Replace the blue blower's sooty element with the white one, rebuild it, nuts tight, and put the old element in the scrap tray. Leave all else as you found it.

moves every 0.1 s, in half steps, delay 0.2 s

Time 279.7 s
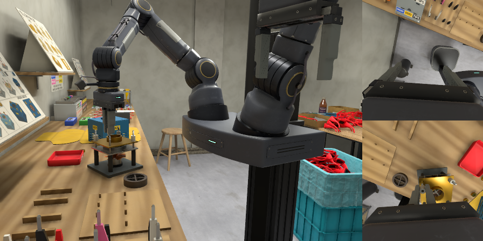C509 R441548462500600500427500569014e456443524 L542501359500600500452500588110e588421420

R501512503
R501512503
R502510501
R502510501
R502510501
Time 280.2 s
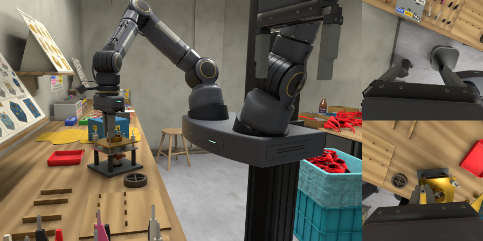C509 R441551462500600500427500569014e455445523 L542501359500600500452500588110e588421420

R501510503
R501510503
R501512503
R501512503
R501512503
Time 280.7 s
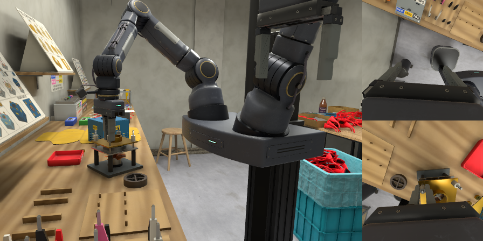C509 R441554462500600500427500569014e454446522 L542501359500600500452500588110e588421420

R501510503
R501508503
hold
hold
hold
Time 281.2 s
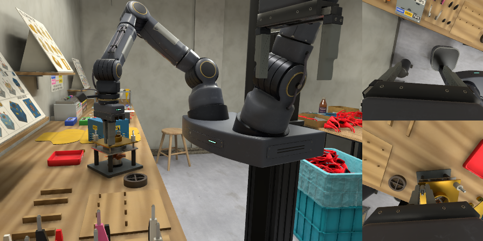C509 R441557462500600500427500569014e453447521 L542501359500600500452500588110e588421420

R501498503500500500512
hold
hold
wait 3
R502488501
R502470501e506490513
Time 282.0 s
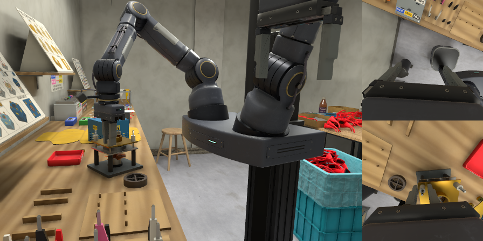C509 R441557462500600500427500569026e453447521 L542501359500600500452500588110e588421420

R501454503e511484521
R501446504
R495452519
R487466546
R481484576500500500540
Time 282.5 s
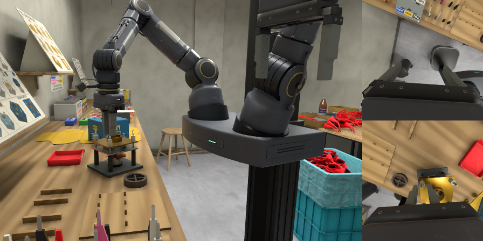C509 R441548462500600500427500569026e455444524 L542501359500600500452500588110e588421420

R475496597500500500540
R472500607500500500540
R470500612500500500540
R471500609500500500538
R471500609e527492561
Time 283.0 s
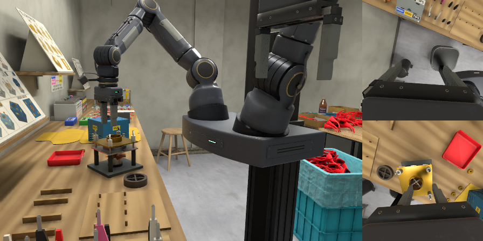C509 R435545484500600500427500569057e461439539 L542501359500600500452500588110e588421420

R471500609
R471500611
R470502612
R471500609
R471500609
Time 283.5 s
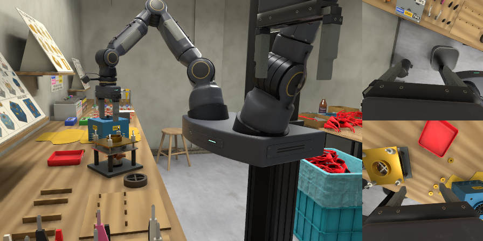C509 R427545512500600500427500569088e469436554 L542501359500600500452500588110e588421419

R469500608
R471500609
R471500609
R473500609e509516535
R473500609
